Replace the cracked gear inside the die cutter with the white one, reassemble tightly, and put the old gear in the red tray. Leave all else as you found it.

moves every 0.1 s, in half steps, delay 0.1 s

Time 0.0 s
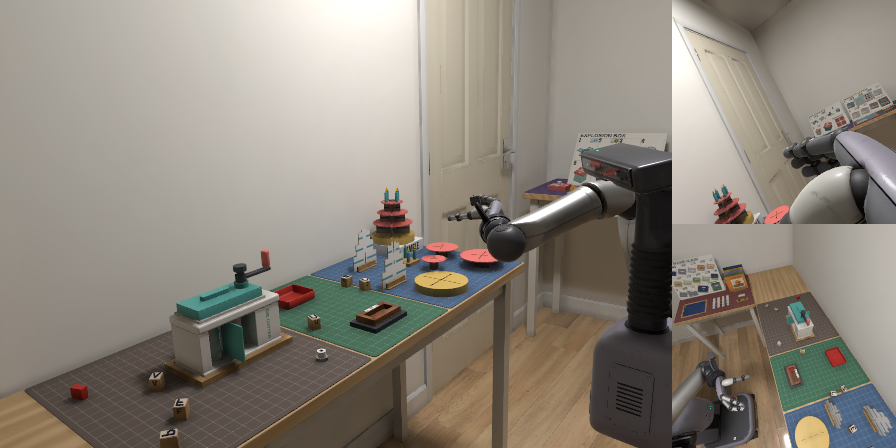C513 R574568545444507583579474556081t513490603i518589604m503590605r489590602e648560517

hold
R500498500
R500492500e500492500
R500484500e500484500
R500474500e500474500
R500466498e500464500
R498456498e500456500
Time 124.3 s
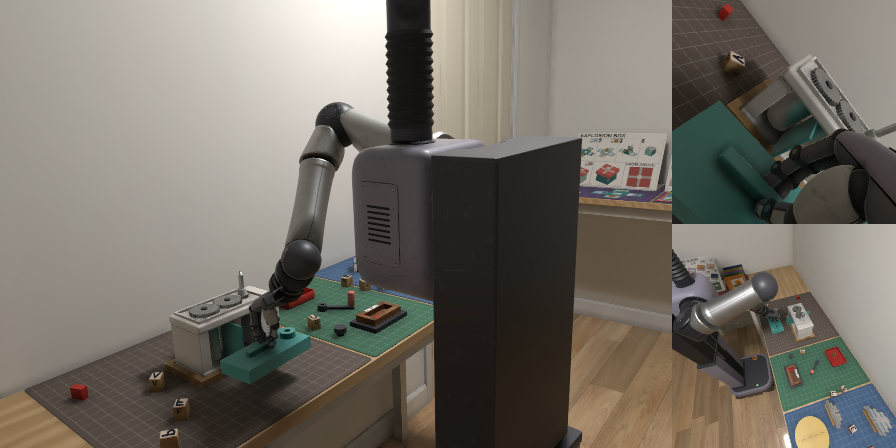C513 R465614494500600500425500566007t513528604i521547605m506548605r492535547e505518525

R457376541500502500500e568416508
R455376543e568424506
R454376545e564434504
R449384552e558450505
R442396564500502500500
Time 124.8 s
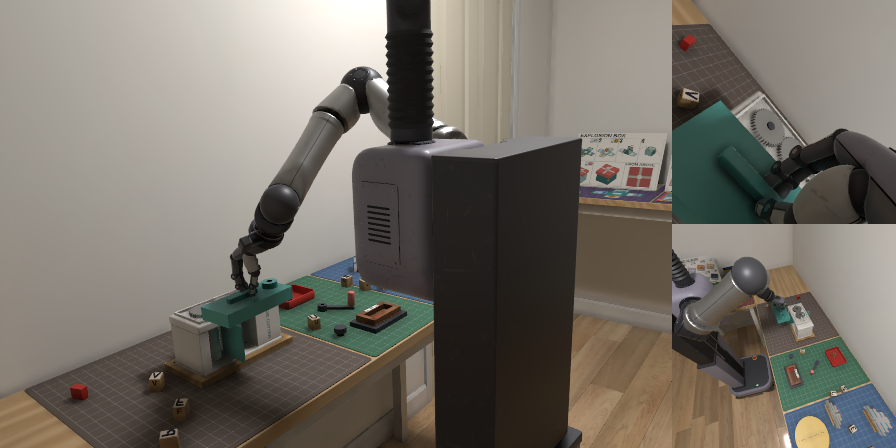C513 R456590503500600500425500567007t513528604i521547605m506548605r492536547e518502527

R434424581498504500500
R428450592
R428478598498504500500
R434500593500504500500
R451520569500504500500
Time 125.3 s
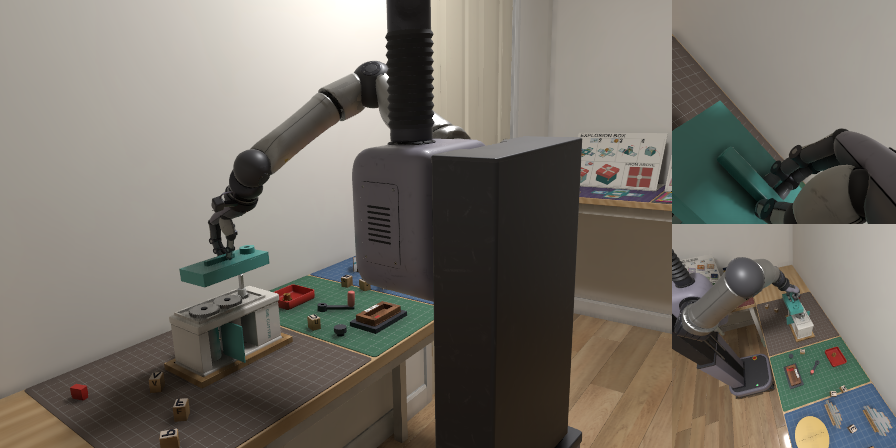C513 R443578519500600499427501568007t513528604i521547605m506548605r492536547e523499529

R473534541
R488528517
hold
R500506500
hold
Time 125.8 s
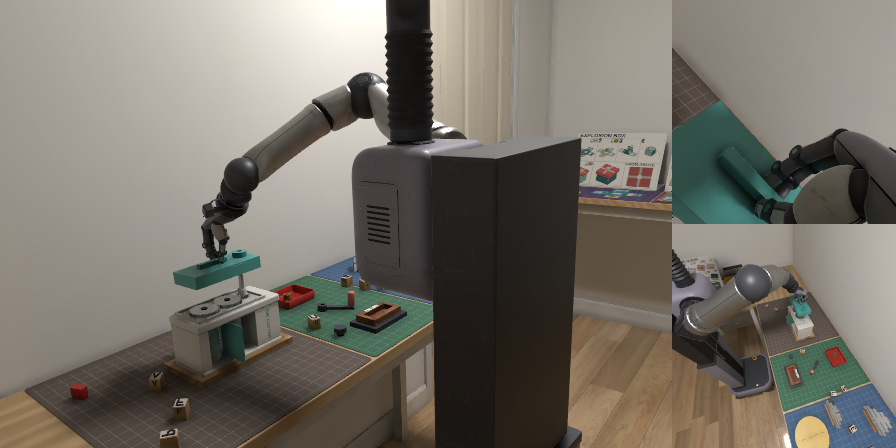C513 R438583526501600499428501569007t513528604i521547605m506548605r492536547e520505531

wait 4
R500496496
hold
hold
R498498498500500502500t504517494i497490496
R498498498500498504500
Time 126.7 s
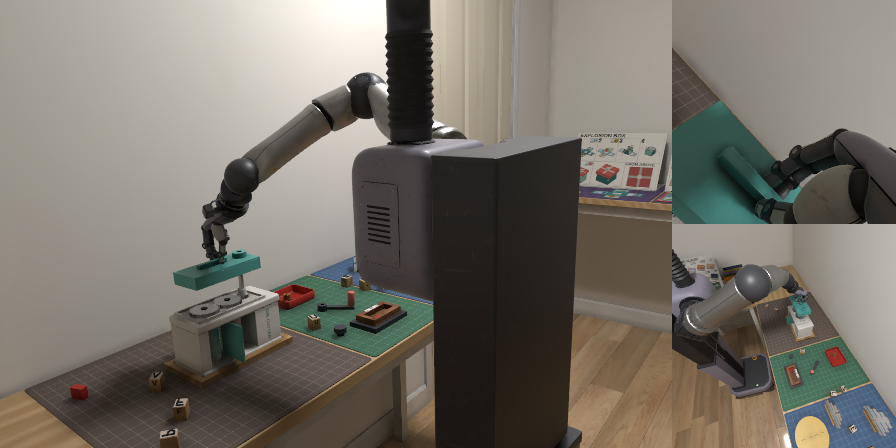C513 R438583526500600499428501569007t513528604i521547605m506548605r492536547e520505531

R498502498497498506500
R500508498
R500512498
R500514498
R500514496
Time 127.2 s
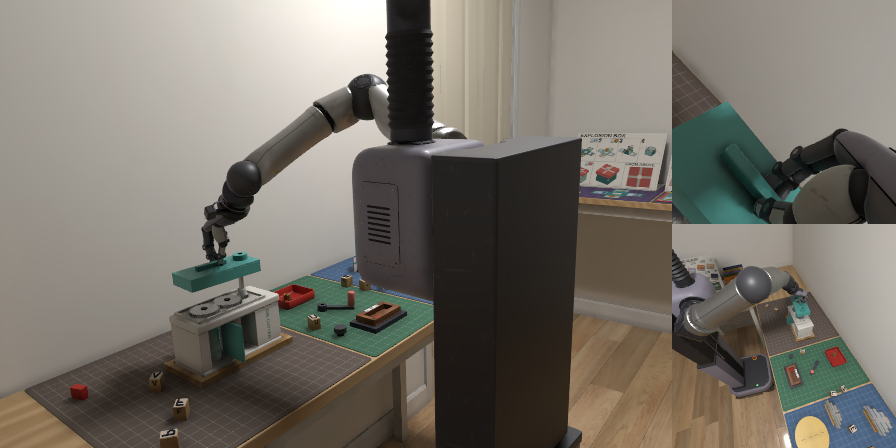C513 R438585526498600497427500569007t514528604i519548605m506547604r492536547e520505531

R500514496
R500514496
R500514498
R500514498
R500514498t501517494m499494497
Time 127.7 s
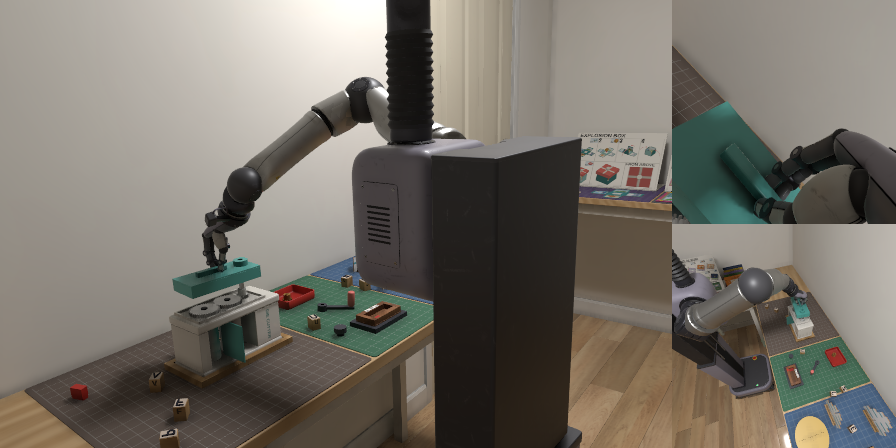C513 R438588526498600497427500569007t514528604i519548605m506547604r492536547e519507532

R500514498
R500514498
R500514498
R500514498
R500514498
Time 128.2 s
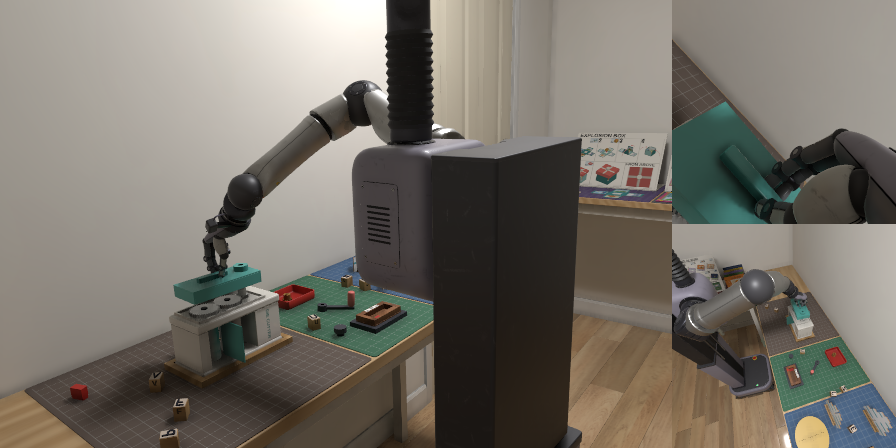C513 R438591526498600497427500569007t513528604i519548605m505548605r492536547e518508532

R500514498
R500514498500500498500
R500514498501500494500
R500514500501498492500
R500514500501498492500
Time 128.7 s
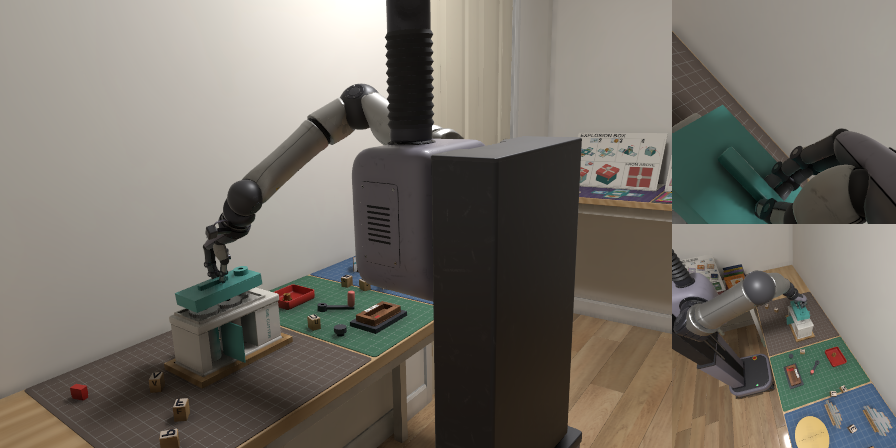C513 R438594526499600497427501569007t513528604i519548605m505548604r492536547e517510532

R502514498501498492500
R502514498
R502514498
R502514498
R500510500500502502500
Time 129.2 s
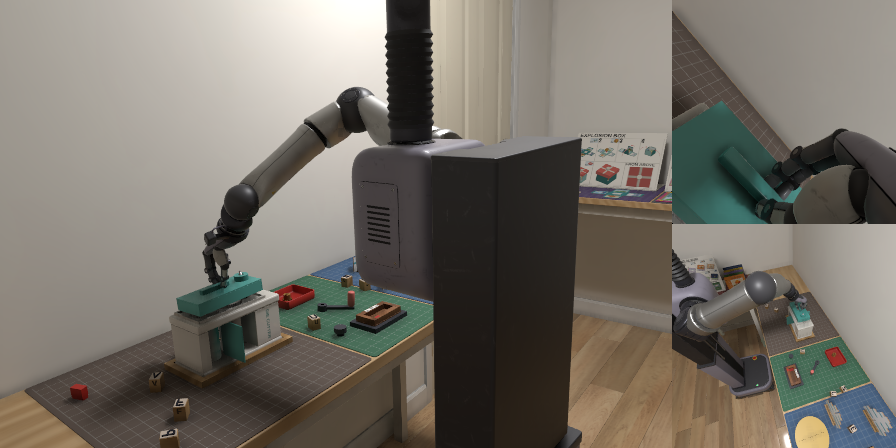C513 R438597526504600498427504568007t512528604i519547605m505548605r492536547e515511531

R498506502502502502500
R498502500503502504500
R498500500503502504500
R498500496503502506500
R497502494
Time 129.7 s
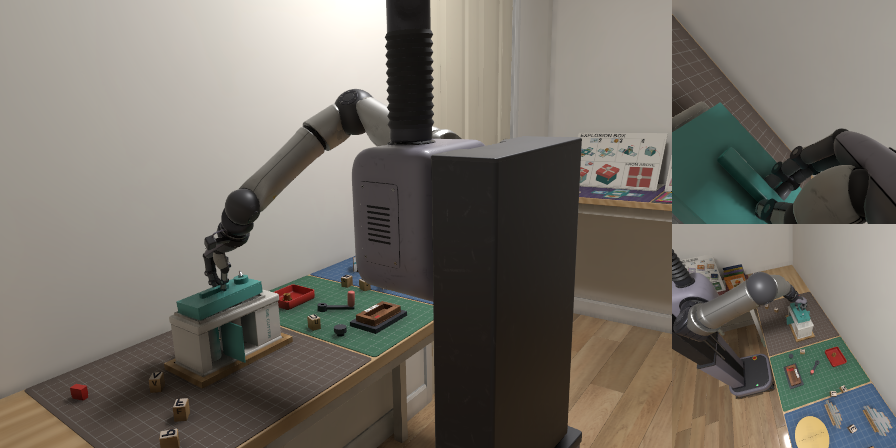C513 R437598526502600499427502569007t512528604i519547605m505548605r492536547e514512531

R499504494499500506500
R500506496
R502506498498498504500
R502506498
R502504498498500502500
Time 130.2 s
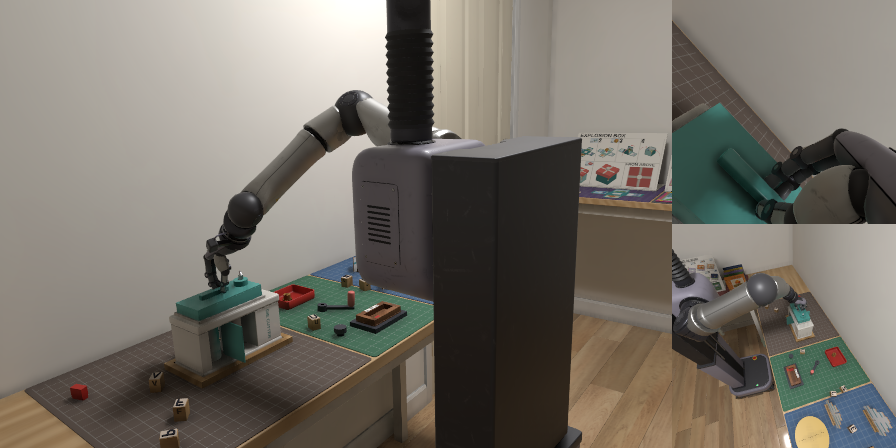C513 R437600526499600499427500569007t512528604i519547605m505548605r492536547e514513531

hold
R502500498
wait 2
Rt502512496i499493497m499495498
Rt501503499i500498499m500499499
Rt500499500i500501500m500501500
Rt500498500i500502500m500502500
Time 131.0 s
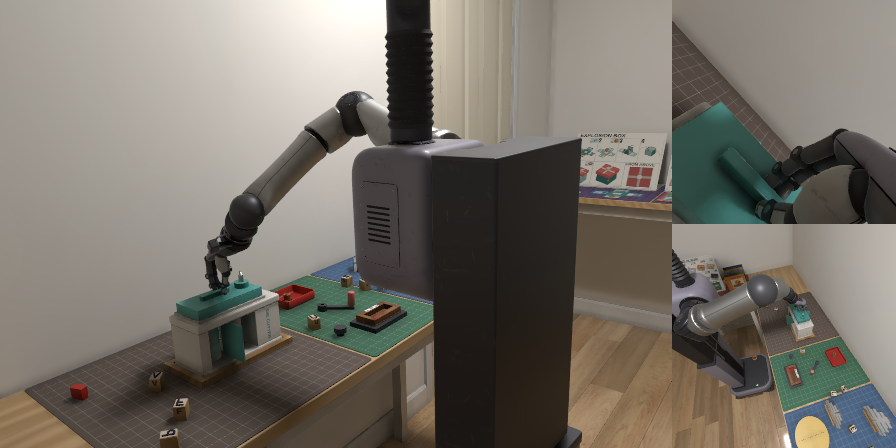C513 R438600526498600498427500569008t512527604i520548605m505549605r492536547e515513532

Rt500497500i500503500m500503500
Rt500496500i500505500m500505500
Rt500488500i500514500m500513500r500499504
Rt501484500i500519500m500518500r500498505
Rr500498507
Rm500509500
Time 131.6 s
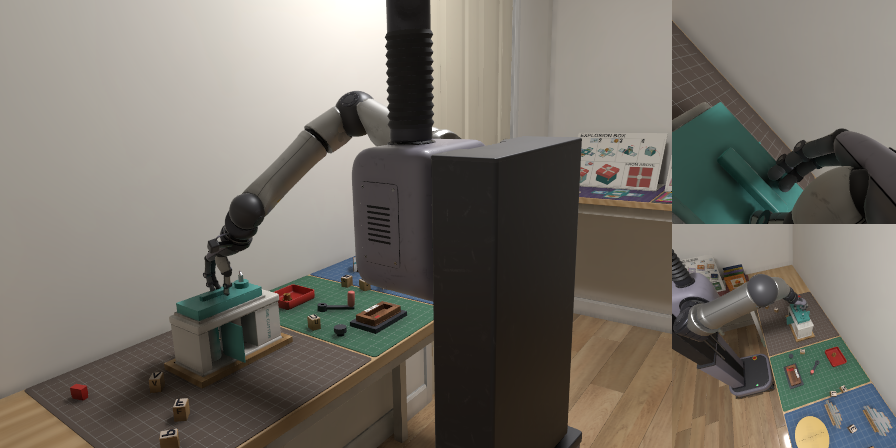C513 R438600526498600498427500569032t512516605i520561605m505561605r492535550e515513532

Rt500497500r500500503
Rr500500502
hold
hold
R500492498
R502472498
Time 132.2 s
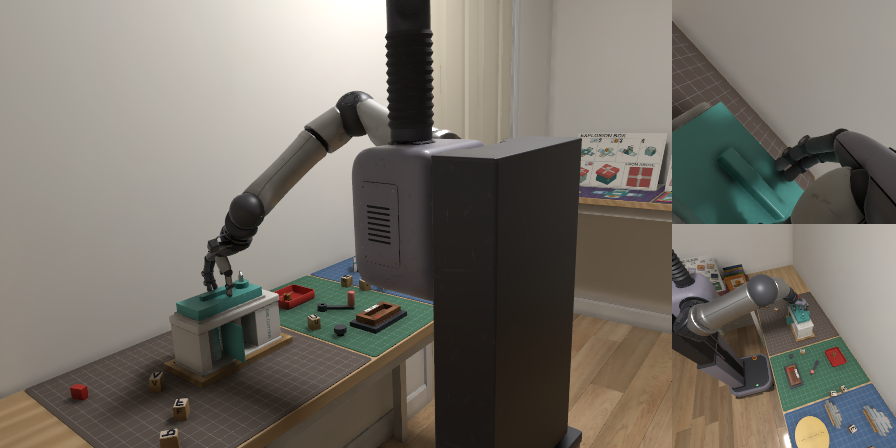C513 R438600526498600498427500569049t513508605i520570605m505570605r492534555e515513532

R507450505500502500500
R527432527500508500500
R548428554500516500500e566460522
R571448579500524498500e579470532
R583476595500528498500
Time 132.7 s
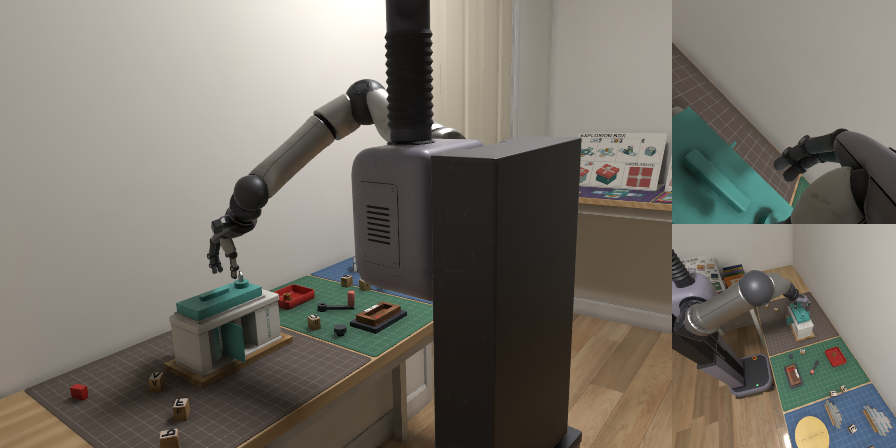C513 R442590531498600498431500572049t513508605i520570605m505570605r492534555e520508533

R587514599500530498500
R587544597500530498500
R585562595502530498500
R584570593502530498500
R583572595502530498500
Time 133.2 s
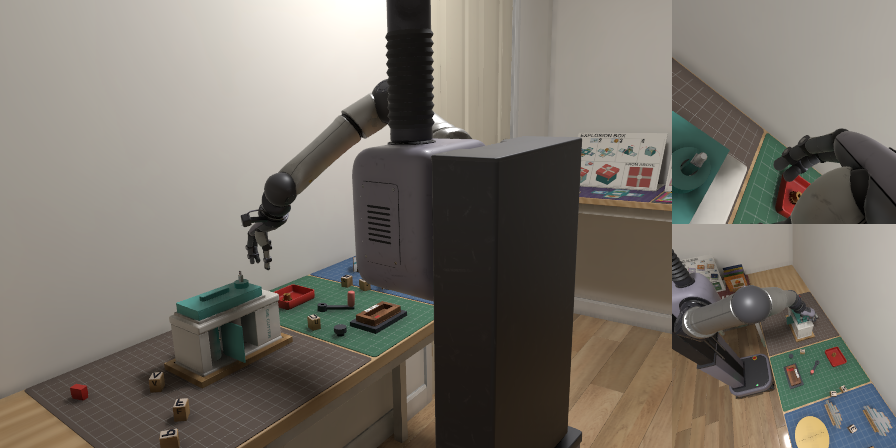C513 R458595550498600499446500584049t513508605i520570605m505570605r492534555e533508540

R584574593500528498500
R584574593500528498500e541548529
R584574593500528498500e539550527
R584574593502530498500e537552525
R582574592502528498500
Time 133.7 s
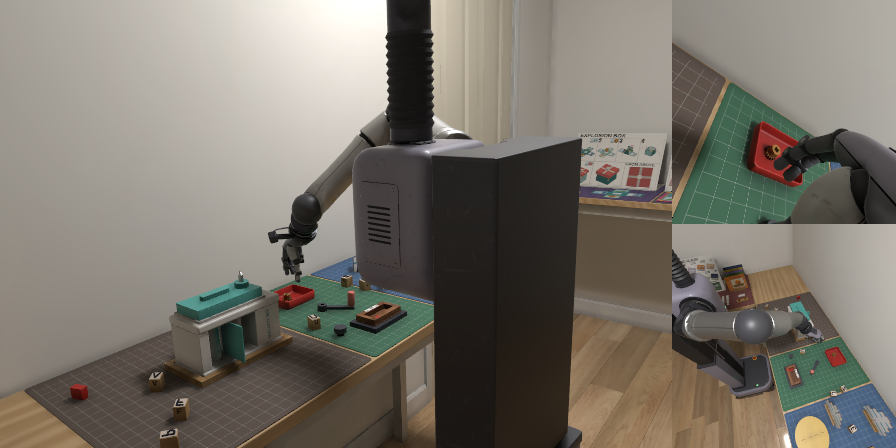C513 R473608567499600499462501592049t513508605i520570605m505570605r492534555e541516546

R576576586502526498500
R566576574502522498500
R546572550502516498500
R529562528
R513540512
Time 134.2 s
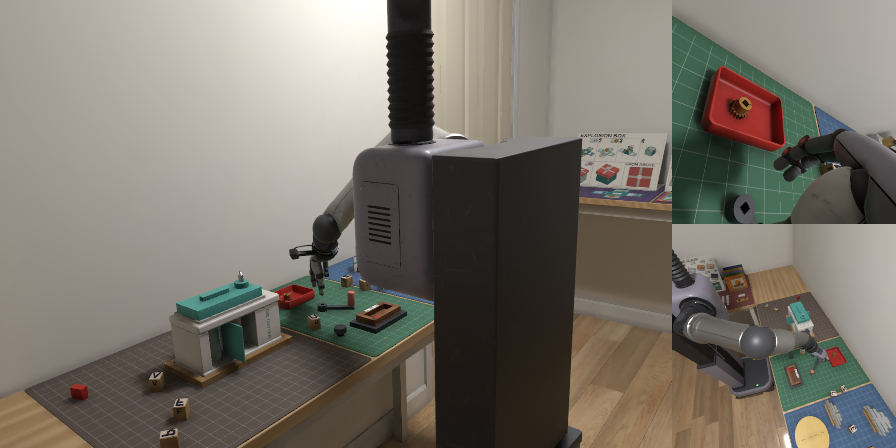C513 R488624584500600500479500598049t513508605i520570605m505570605r492534555e545526549

R504520502500502500500
hold
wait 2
R500500498t500501500i500499500m500499500
R498510496t500505500i500495500m500495500
R498522496502498500500
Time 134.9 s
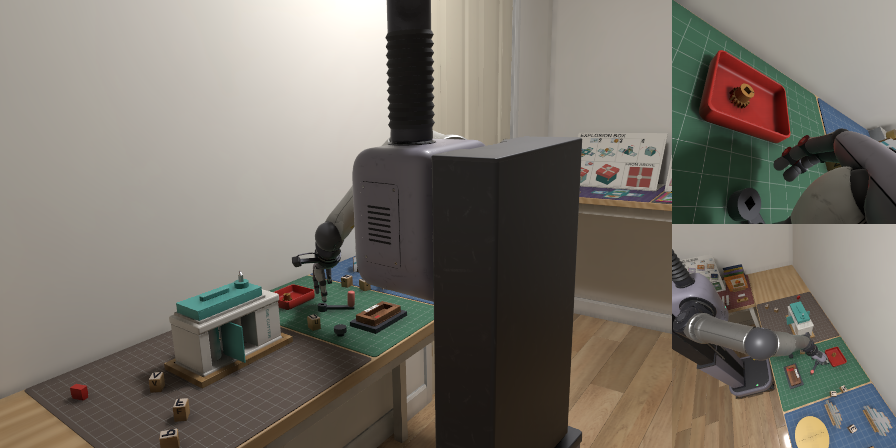C513 R489628585500600500480500598049t513508605i520570605m505570605r492534555e544529549

R497534494t500505500i500495500m500495500
R497538496t500504500i500495500m500495500
R498532496t500504500i500495500m500495500
R498522496t500504500i500495500m500496500
R500512498t500504500i500495500m500496500
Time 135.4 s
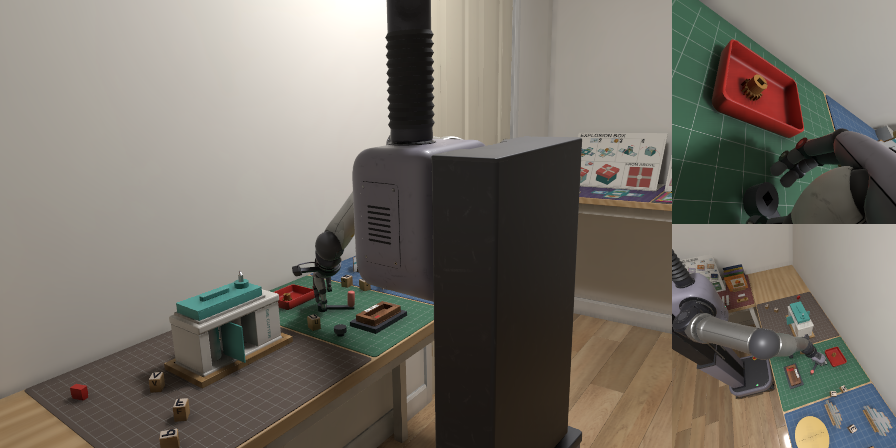C513 R488635585500600500479500598035t513515605i520562605m505562605r492534555e541534549

R500506496t500504500i500495500m500496500
Rt500504500i500495500m500496500
Rt500505500i500495500m500496500
Rt500505500i500495500m500496500
Rt500502500i500497500m500496500
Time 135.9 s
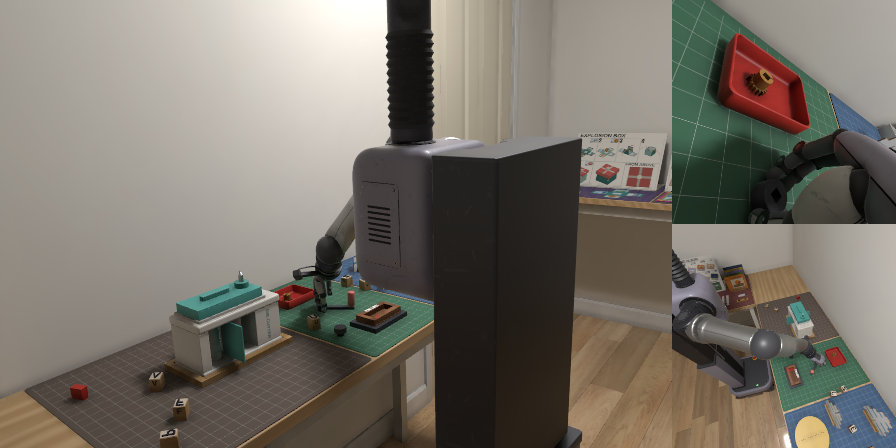C513 R488636585500600500479500598023t513520605i520555605m505556605r492534555e541535549

Rt500500499i500500499m500496501
Rm500498500
Rt501509498i499496499m500498499r500500499
Rt501516497i499492499m500496498r500500498
R498494498t501513498i499493499m500497498r500500497
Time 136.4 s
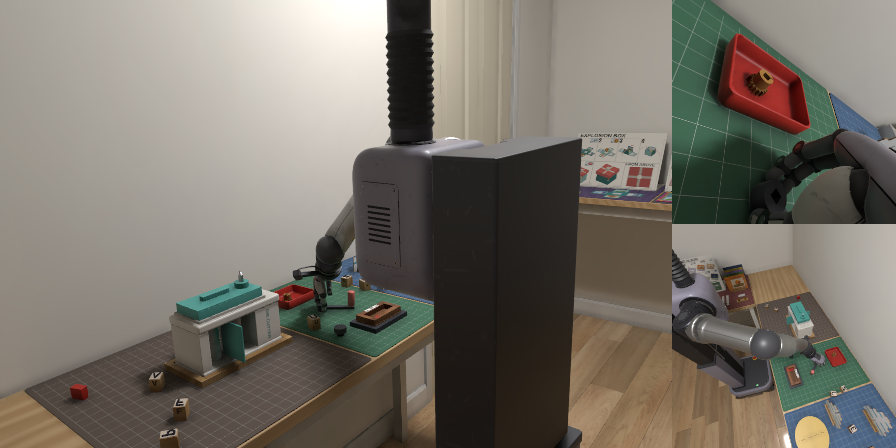C513 R488636585500600500479500598020t513521604i520554605m505553606r492534555e541535549

R498474498t501513497i499492498m500495498
R497448496500498500500r500500498
R486420482500492500500r500500498e524448499
R470402464502482500500m500494497r500500498e525436495
R451400440502470498500e513432490
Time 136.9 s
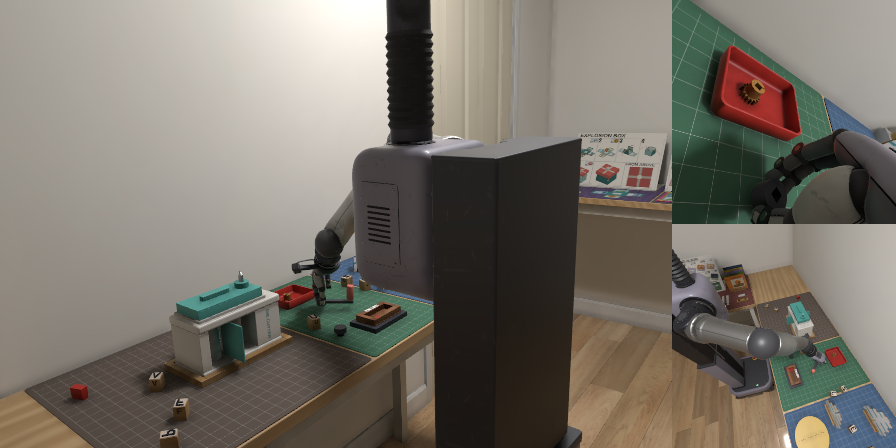C513 R488630584500600500478500598018t513523605i520553606m505554605r492534552e543531549

R433404421502462498500t501514496r500500498e498436486
R424410408502456496500i499491497r500500498
R419412404504454498500
R419414404504454498500r500501498
R419414404504454498500
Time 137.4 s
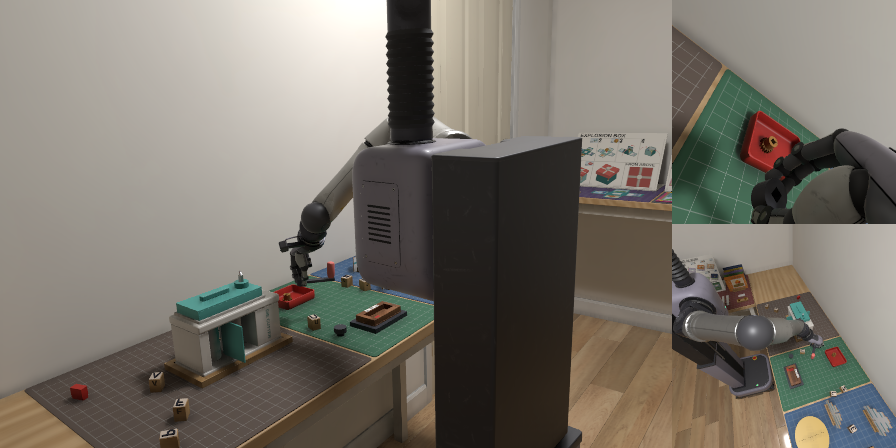C513 R476612570501600502455498589018t512523605i520553605m505553605r492534549e543518547

R419414404502454496500e470446468
R419414404502454496500
R417414401504452497500t503515496r500501499
R417416403504452498500
R421428406504454498500i498491497
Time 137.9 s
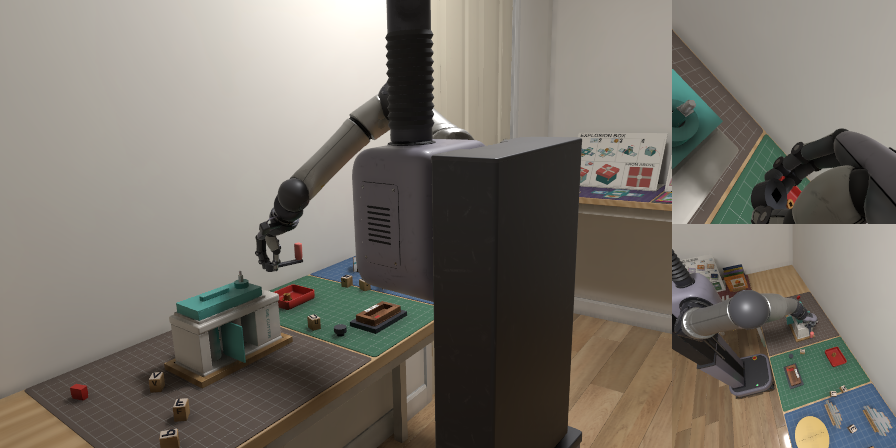C513 R461597554501600505432497573018t512523605i521553605m505553605r492535548e536507540

R426444413502458498500t502516495r500501500
R447480435502470498500
R469514460t502517495m500494498
R486526482500492500500i498490497
Rm499493497
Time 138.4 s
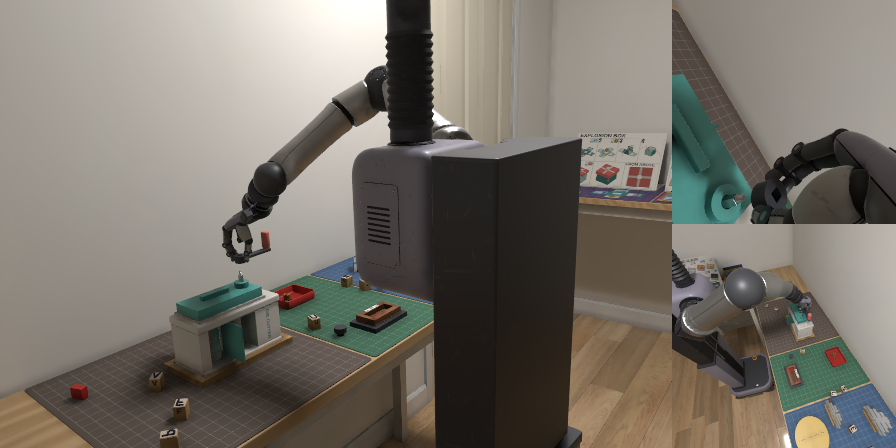C513 R447587537501600508414497551018t513523604i520553605m505553605r492536547e529502534

hold
hold
hold
hold
R502502498500498502500
R504504497
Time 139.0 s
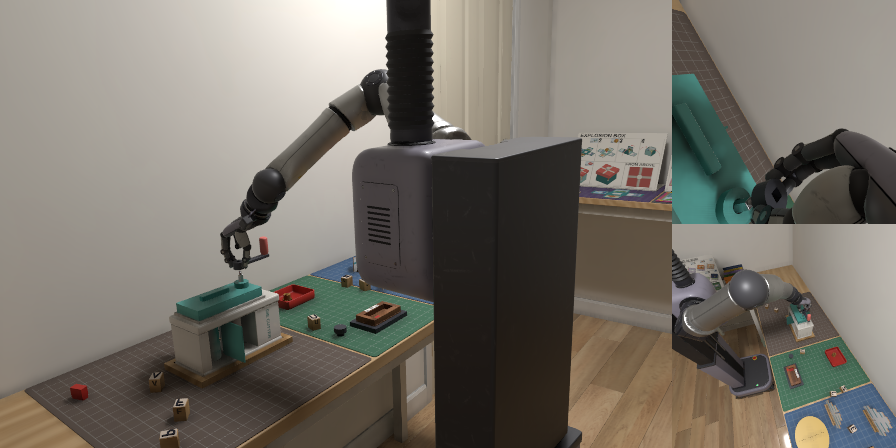C513 R446590537501600507413497550018t513523604i520553605m504553605r492536547e527503534

R504508497
R504512497
R500514496
R500514498
R500510498
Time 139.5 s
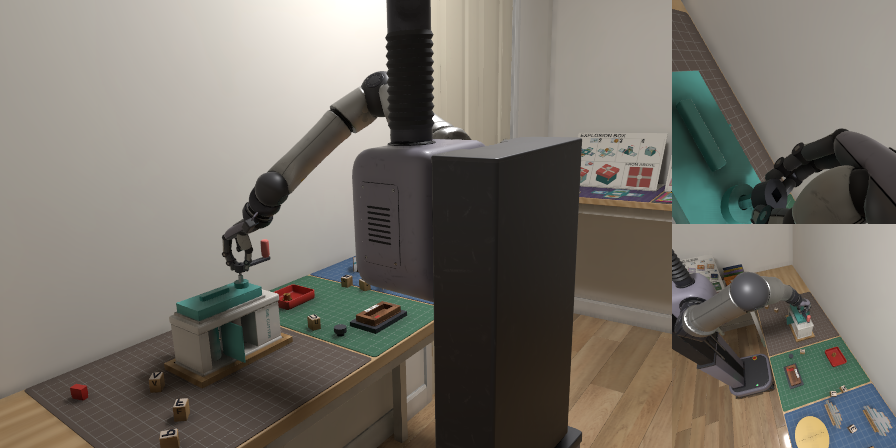C513 R447591537500600507413496549018t513523604i520553605m504553605r492536547e528504535

R500508500
hold
R498504498
hold
R498502496
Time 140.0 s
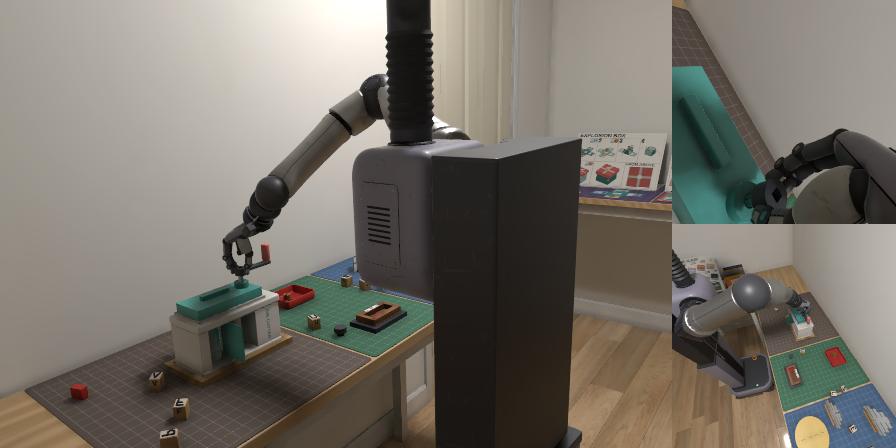C513 R447593537500600507413496549018t513523604i520553605m504553605r492536547e527506536

R500502496
R502502496i499489496
R502504498
R500504500
R500508500
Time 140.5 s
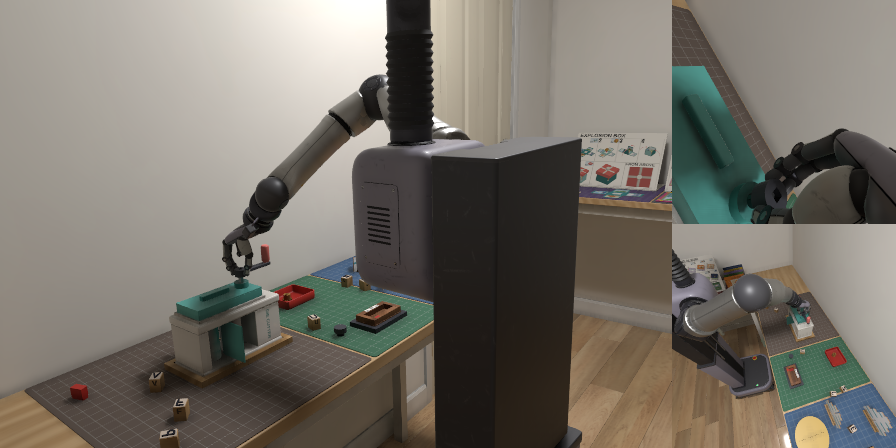C513 R447594536500600507413496549017t513523604i520553605m504553605r492536547e527506536

R500510498
R500512498
R500514498
R500514498
hold
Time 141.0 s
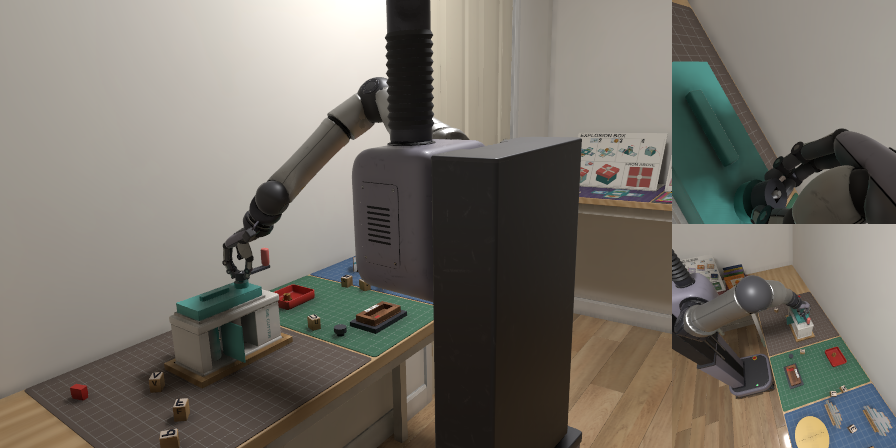C513 R447596536500600507413496549017t513523604i521553605m504553605r492536547e526507536

hold
Rm501494498
hold
hold
Rt501511498i498493498m500496499
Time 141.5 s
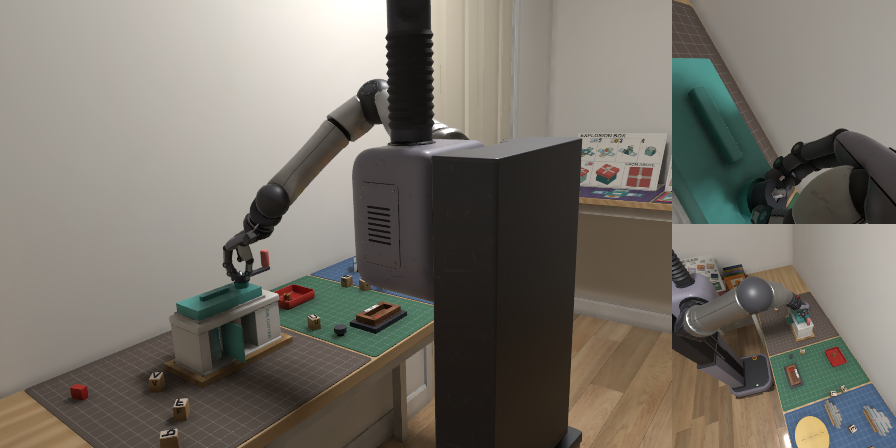C513 R447597536500600507413496549018t513523604i521553605m506553605r492536547e526508536

Rt500503500i499498500m499499500
Rt500499500i500501500m499501500
Rt500498500i500502500m499502500
Rt500497499i500503499m500503499
Rt500495500i500507500m500506500r500500501
Rt500487500i500515500m500514500r500499504
Rt500485500i500518500m500518500
Rr500499504
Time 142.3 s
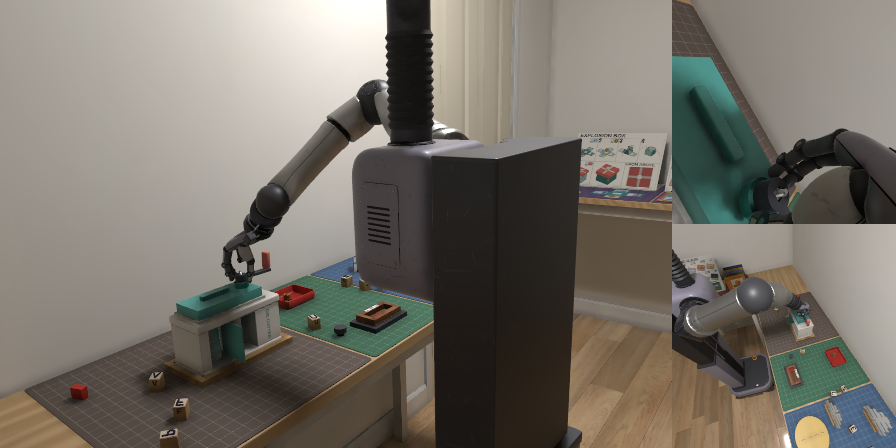C513 R447597536500600507413496549028t512518604i521559605m505559605r492536547e526508536

Rr500499504
Ri499502500r500499504
Rr500499503
R500490498
R500470498e512488499
